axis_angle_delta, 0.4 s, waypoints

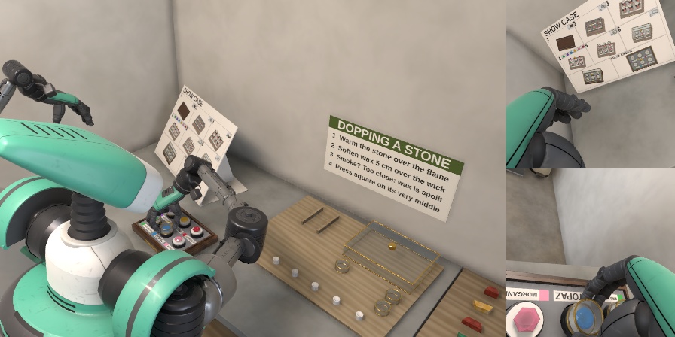R 402 190 52, -1 2 -100, -75 66 2, 32, tips 15 23 124, 23 69 125, 7 70 125, -10 42 56, -22 41 51. L 330 462 325, 0 0 -100, -100 0 0, 96, tips 15 12 123, 21 -106 124, 4 -106 125, -13 -107 122, -28 -104 102. Base. Camera -309 -637 932, 69 49 -53, 59 -81 1

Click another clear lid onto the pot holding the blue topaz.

right position: 0.0 0.0 -1.5; rotation: -0.99 0.12 0.00 0.5; gripper: 1.7; thumb: 0.3 2.6 -0.7; index: -0.2 -1.3 -0.3; middle: -0.1 -1.2 -0.3; ring: 0.0 0.1 -0.1; little: 0.1 -0.1 0.1
left position: 0.1 0.1 -0.1; rotation: -0.66 0.76 -0.02 0.1
base: 0.0 0.0 0.0
